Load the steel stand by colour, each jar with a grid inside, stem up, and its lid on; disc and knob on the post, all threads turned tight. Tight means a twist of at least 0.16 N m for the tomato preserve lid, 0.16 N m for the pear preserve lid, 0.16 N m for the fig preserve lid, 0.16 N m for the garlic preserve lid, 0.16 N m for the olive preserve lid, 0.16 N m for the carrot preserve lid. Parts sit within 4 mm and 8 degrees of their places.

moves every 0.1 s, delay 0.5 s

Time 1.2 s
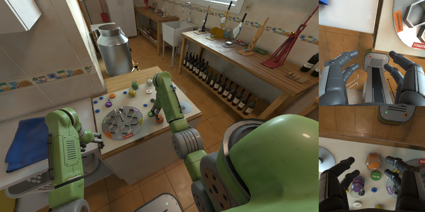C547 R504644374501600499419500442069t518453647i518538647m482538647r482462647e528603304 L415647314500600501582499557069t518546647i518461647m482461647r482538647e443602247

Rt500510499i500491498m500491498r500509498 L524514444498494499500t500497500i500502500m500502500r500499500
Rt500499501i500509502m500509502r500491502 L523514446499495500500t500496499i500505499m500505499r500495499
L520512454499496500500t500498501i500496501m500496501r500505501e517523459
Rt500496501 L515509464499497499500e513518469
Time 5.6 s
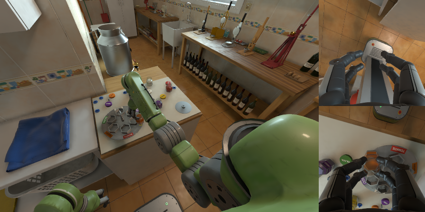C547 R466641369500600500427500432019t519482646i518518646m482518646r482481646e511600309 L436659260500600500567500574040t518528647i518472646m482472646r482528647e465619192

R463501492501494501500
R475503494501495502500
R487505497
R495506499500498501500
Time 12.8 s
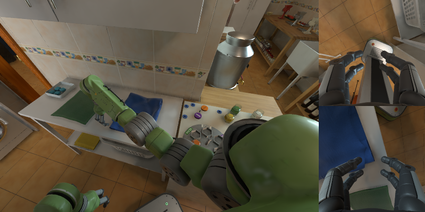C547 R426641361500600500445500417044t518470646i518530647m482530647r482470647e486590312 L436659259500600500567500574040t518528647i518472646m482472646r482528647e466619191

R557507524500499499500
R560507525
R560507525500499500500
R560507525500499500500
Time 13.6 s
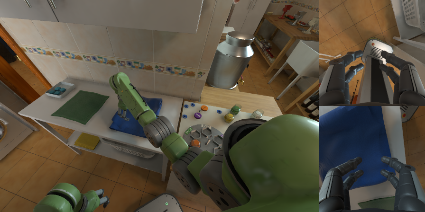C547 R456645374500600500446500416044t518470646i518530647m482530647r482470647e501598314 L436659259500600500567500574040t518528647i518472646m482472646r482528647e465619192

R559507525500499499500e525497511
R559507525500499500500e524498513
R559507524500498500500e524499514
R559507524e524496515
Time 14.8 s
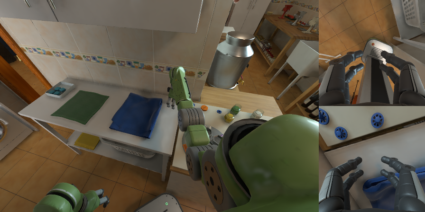C547 R529655406500600499451499413044t518470646i518530647m482530647r482470647e534598328 L436659259500600500567500574040t518528647i518472646m482472646r482528647e465619192

R510500503
R504499501
hold
hold
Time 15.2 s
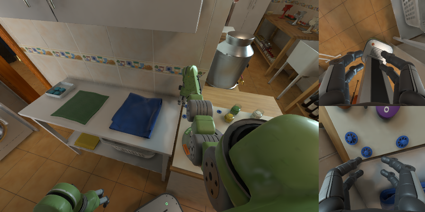C547 R548657414499600499451499413044t518470646i518530647m482530647r482470647e543593336 L436659259500600500567500574040t518528647i518472646m482472646r482528647e465619191

hold
hold
hold
R499498498
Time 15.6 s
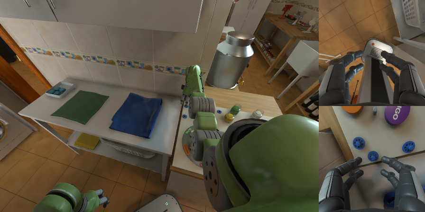C547 R552657416500600500452500412044t518470646i518530647m482530647r482470647e546591339 L436659259500600500567500574040t518528647i518472646m482472646r482528647e465619191

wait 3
R498500499t500504500i500495500m500495500r500505500
R497502499
R496506498t500504500i500495500m500495500r500505500
R496509498t500504500i500495500m500495500r500505500
R497511498t500504500i500495500m500495500r500505500
R498511498t500504500i500495500m500495500r500505500
R499509498t500504501i500495500m500495500r500505500
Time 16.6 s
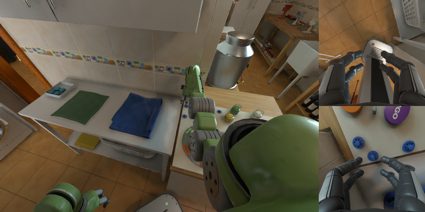C547 R551658416500600500452500412039t518472646i518528647m482527647r482472647e546592338 L436659259500600500567500574040t518528647i518472646m482472646r482528647e465619191

R499505499t500504501i500495500m500495500r500505500
R499501499t500504500i500495500m500495500r500505500
Rt500506500i500495500m500495500r500505500
Rt500506500i500495500m500495500r500505500
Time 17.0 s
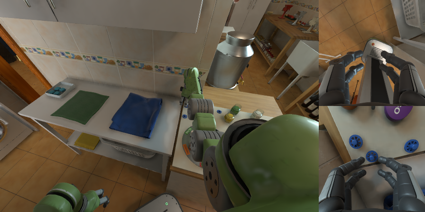C547 R550662415500600500452500412028t518477646i518522647m482522646r482478647e545593338 L436659259500600500567500574040t518528647i518472646m482472646r482528647e465619191

Rt500505500i500495500m500495500r500505500
R500499499t500505500i500495500m500495500r500505500
Rt500501500i500499500m500495500r500505500
Rm500495500r500505500
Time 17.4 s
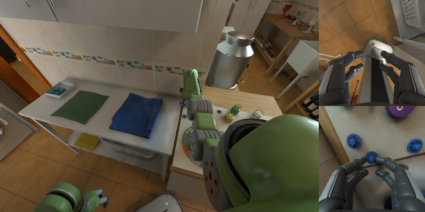C547 R550664415500600500452500412018t518482647i518516647m482516647r482484647e545594338 L436659259500600500567500574040t518528647i518472646m482472646r482528647e465619191

Ri500500499m500495500r500505500
Rt500505498i500493498m500496498r500504498
Rt500510496i500487495m500491495r500509495
Rt500513494i500482492m500486491r500515491
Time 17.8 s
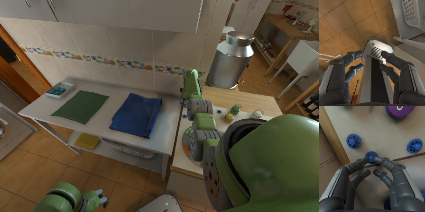C547 R550664415500600500452500412009t518488647i518512647m482510647r482490647e545595338 L436659259500600500567500574040t518528647i518472646m482472646r482528647e465619191

Ri500482492
Rt500512495m500487493
R499498498
R496492495r500513494
R492486489
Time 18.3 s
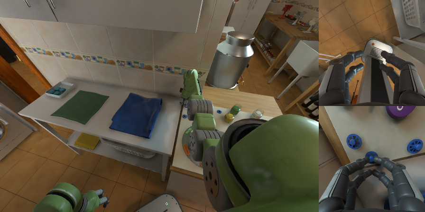C547 R550664415500600500452500412007t518488647i518512647m482506646r482494646e545594338 L436659259500600500567500574040t518528647i518472646m482472646r482528647e465619191

R482478477
R472474465
R464470457500499500500
R460469452
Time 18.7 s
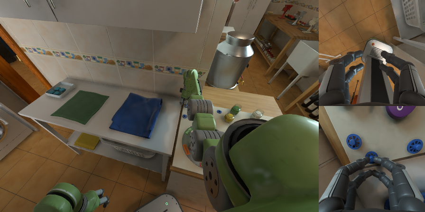C547 R550664415500600500452500412006t518489646i518511647m482506645r482495645e545595338 L436659259500600500567500574040t518528647i518472646m482472646r482528647e465619191

R460470452499498500500
R462472455
R469478464e490490474
R477483473498499500500
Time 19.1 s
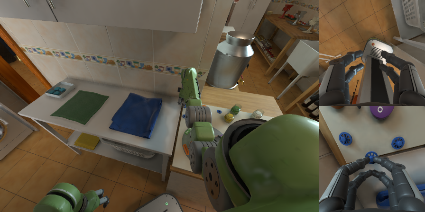C547 R543656407500600501452501412006t518489646i518511647m482506645r482495645e541599329 L436659259500600500567500574040t518528647i518472646m482472646r482528647e465619191

R485489481
R491494488
R496496494
hold
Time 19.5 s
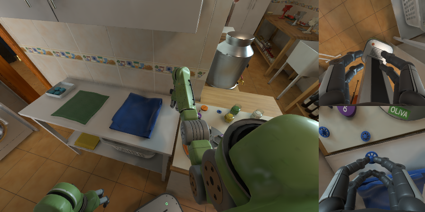C547 R528644389500600502454502411006t518489646i518511647m482506645r482495645e535600314 L436659260500600500567500574040t518528647i518472646m482472646r482528647e465619192

hold
hold
hold
hold
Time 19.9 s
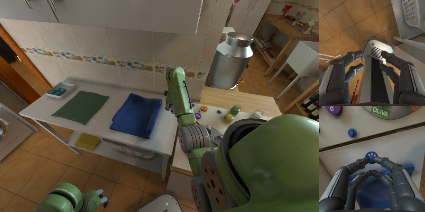C547 R521640381500600501455501411006t518489646i518511647m482506645r482495645e533599307 L436660260500600500567500574040t518528647i518472646m482472646r482528647e465619192

R501500499
hold
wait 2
B496501499
B486502495
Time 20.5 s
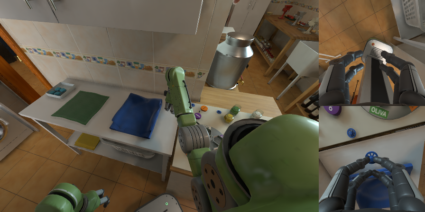C547 R520640380500600500455500411006t518489646i518511647m482506645r482495645e533598307 L436660260500600500567500574040t518528647i518472646m482472646r482528647e465619192

B472505489
B458508484
B447511480
B440512478
B438512478
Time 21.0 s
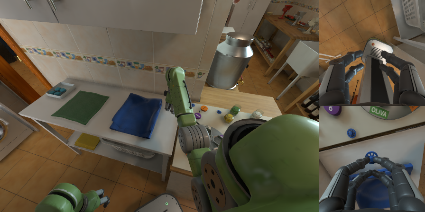C547 R520641380500600500455500411006t518489646i518511647m482506645r482495645e533598307 L436660259500600500567500574040t518528647i518472646m482472646r482528647e465619191

B442511479
B451509482
B463507486
B477504491
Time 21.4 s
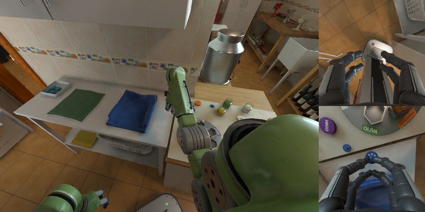C547 R521641379500600500455500411006t518489646i518511647m482506645r482495645e534598304 L436660258500600500567500574040t518528647i518472646m482472646r482528647e466619189

hold
hold
hold
hold
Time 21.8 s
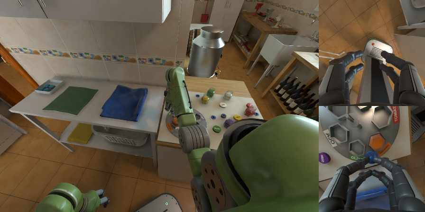C547 R520640381500600501455501411006t518489646i518511647m482506645r482495645e532599309 L435660261500600501567500574040t518528647i518472646m482472646r482528647e464620194

hold
hold
hold
hold
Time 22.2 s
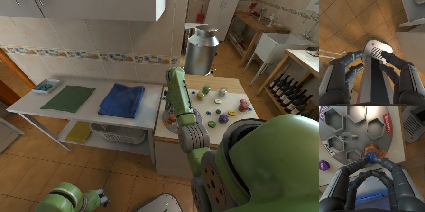C547 R520640381500600501455501411006t518489646i518511647m482506645r482495645e533599309 L435660260500600501567500574040t518528647i518472646m482472646r482528647e465620193

hold
R500502500
R500504499
R500504499
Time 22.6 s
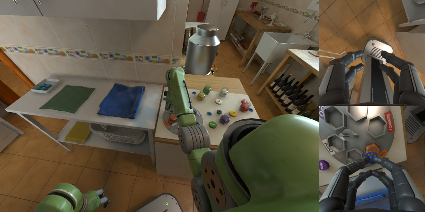C547 R521640380500600500455500411006t518489646i518511647m482506645r482495645e533598307 L436660259500600500567500574040t518528647i518472646m482472646r482528647e465619191

R500503498
hold
R500501499
hold
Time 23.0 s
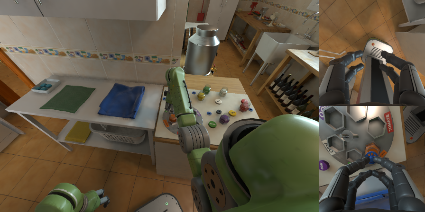C547 R520641380500600500455500411006t518489646i518511647m482506645r482495645e533599307 L436660260500600500567500574040t518528647i518472646m482472646r482528647e465619192

hold
R500500499
R500502499
R500505498
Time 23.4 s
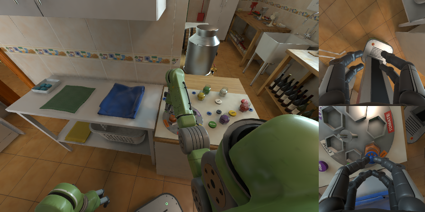C547 R520642380500600500455500411006t518489646i518511647m482506645r482495645e533600307 L436660260500600500567500574040t518528647i518472646m482472646r482528647e465619192

R500507498
R500508499
R500507499
R500505499
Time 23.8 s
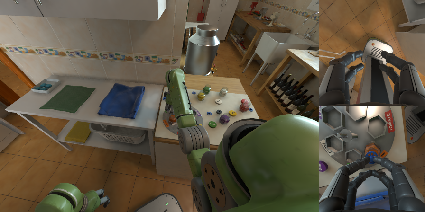C547 R520643380500600500455500411006t518489646i518511647m482506645r482495645e533600307 L436660260500600500567500574040t518528647i518472646m482472646r482528647e465619192

hold
hold
hold
Rt500506498i500491497m500493497r500507497
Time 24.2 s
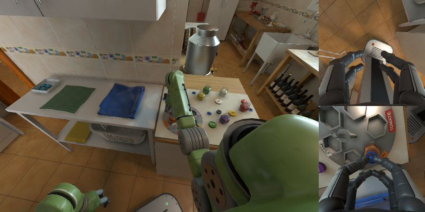C547 R520646380500600500455500411006t518489646i518511647m482506645r482495645e533602307 L436660260500600500567500574040t518528647i518472646m482472646r482528647e465619192

Rt500500501i500499500m500499500r500501500
Rt500499500i500501500m500501500r500499500
R500498499t500499500i500502500m500501500r500498500
Rt500498499i500502499m500502499r500498499
Rt500497499i500502499m500503499r500498499
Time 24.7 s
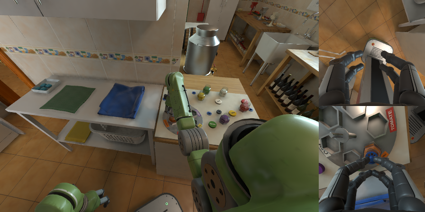C547 R520647380500600500455500411006t518489646i518511647m482506645r482495645e533603306 L436660260500600500567500574040t518528647i518472646m482472646r482528647e465619192

R500498499t500492500i500507500m500511501r500489501
R500496499t500486500i500513500m500516501r500483501
R501490499t500479500i500517500m500520501r500479501
R504484499t500482500i500515500m500518501r500482501
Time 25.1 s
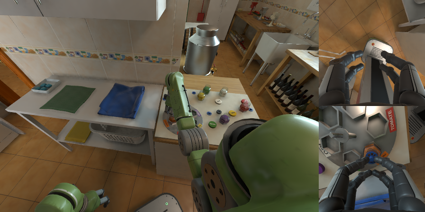C547 R520647380500600500455500411010t518487647i518513647m482508646r482493646e533603306 L436660260500600500567500574040t518528647i518472646m482472646r482528647e465619192

R515476499t500492500
R529474498t500499500r500494500
R547479497t500502500
R559488497e521493499
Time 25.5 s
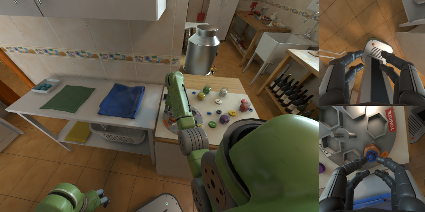C547 R520646380500600500455500411024t518479647i518520647m482517646r482484646e533602307 L436660260500600500567500574040t518528647i518472646m482472646r482528647e465619192

R565498497e522500501
R566503498e523505503
R565507498e523506504 Le500500500
R565507497e524502504
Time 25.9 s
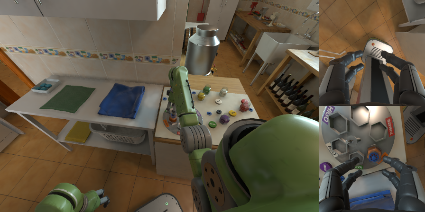C547 R526638380500600500455500411054t518464647i518534647m482534647r482467647e535597306 L436660260500600500567500574040t518528647i518472646m482472646r482528647e465619192

R565508497e524497505
R565508497e526497507
R565508497e527498509
R563508497e528500509 Le500500500
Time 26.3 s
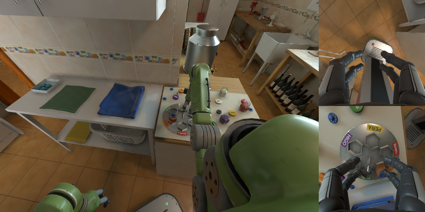C547 R551635379500600500455500411053t518465647i518534647m482534647r482466647e544596306 L436659260500600500567500574040t518528647i518472646m482472646r482528647e465619192

R560508497
R554507498
R542505498
R530502498
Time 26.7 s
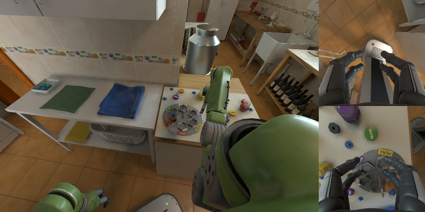C547 R578639379499600500455499411053t518465647i518534647m482534647r482466647e554595308 L436659260500600500567500574040t518528647i518472646m482472646r482528647e465619192

R519501498
R512500499
R505500500
R501500499
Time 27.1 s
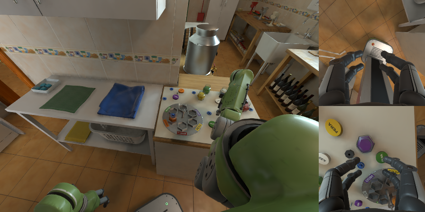C547 R603642378499600500455499411053t518465647i518534647m482534647r482466647e566594312 L436659260500600500567500574040t518528647i518472646m482472646r482528647e465619192

hold
hold
hold
hold
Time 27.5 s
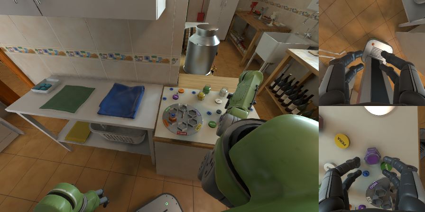C547 R613643378500600500455500411053t518465647i518534647m482534647r482466647e571593314 L435659260500600500567500574040t518528647i518472646m482472646r482528647e465619192

hold
R498499499
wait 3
R499503498t500505500i500495500m500495500r500505500
R499508497
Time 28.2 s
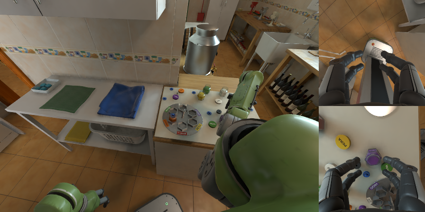C547 R613644378500600500455500411053t518465647i518534647m482534647r482466647e571594314 L436659260500600500567500574040t518528647i518472646m482472646r482528647e465619192

R498514497t500505500i500495500m500495500r500505500
R498516497t500505500i500495500m500495500r500505500
R499513498500499500500t500505500i500495500m500495500r500505500
R499508499t500505500i500495500m500495500r500505500
R500502499500500500500t500505500i500495500m500495500r500505500
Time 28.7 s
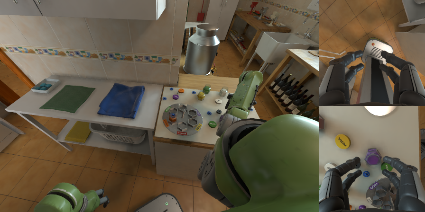C547 R613644378500600500455500411051t518466647i518534647m482534647r482466647e571594314 L436659260500600500567500574040t518528647i518472646m482472646r482528647e465619192

Rt500505500i500495500m500495500r500505500
Rt500505500i500495500m500495500r500505500
Rt501500500i500499500m500495500r500505500
Rm500495500r500505500
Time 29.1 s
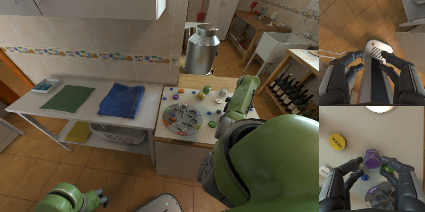C547 R613650377500600500455500411038t518473647i518527647m482527647r482473647e570598313 L436659260500600500567500574040t518528647i518472646m482472646r482528647e465619192

Rt500503499i500497499m500498499r500502499
R499498499t499513496i500482494m500485494r500515494
R497493500t499520492i500472488m500474488r500525488
R492487502t500519492i500472488m500474488r500526488
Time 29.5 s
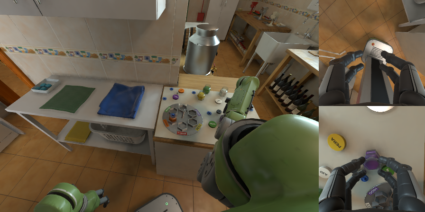C547 R613651377500600500455500411029t518478647i518523647m482521647r482478647e571598313 L436659260500600500567500574040t518528647i518472646m482472646r482528647e465619192

R478483506500499500500t500520491i500472487m500473487r500526488
R463483510500498500500i500471487m500473487r500526488
R449485514500496500500t499522491i500468485m500470485r500529486
R442489516500495500500t499524489i500465482m500467482r500532483
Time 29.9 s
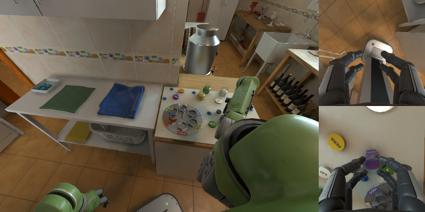C547 R613651377500600500455500411027t519479647i518522647m482519646r482481646e570598313 L436659260500600500567500574040t518528647i518472646m482472646r482528647e465619192

R439492517500493500500t499525489i500464482m500466482r500533483
R440493517500492500500
R444495515500492501500m500467482
R450495514500492501500
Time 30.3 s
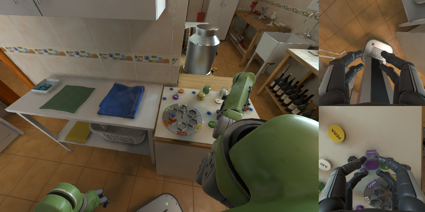C547 R604646380500600500456500410023t519481646i518521646m482517646r482483645e566596314 L435659260500600500567500574040t518528647i518472646m482472646r482528647e465619192

R460496510500493501500
R471498507501495501500
R483501503501497501500
R491503501500498500500
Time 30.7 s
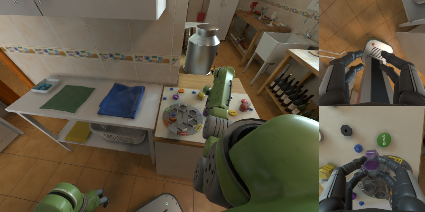C547 R580643387501600500465500406023t520481646i518520646m482517646r482483645e556596315 L436659260500600500567500574040t518528647i518472646m482472646r482528647e465619192

hold
hold
R500498499
hold
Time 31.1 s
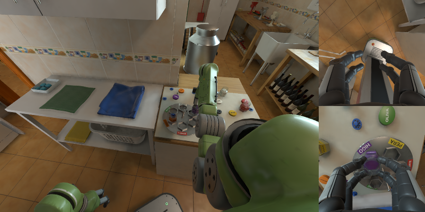C547 R564642392500600500474500403022t520481646i518520646m482517646r482483645e550596318 L436659259500600500567500574040t518528647i518472646m482472646r482528647e465619191

R500498499501499500500
R500500499501497500500
R499502498501495500500
R499505498
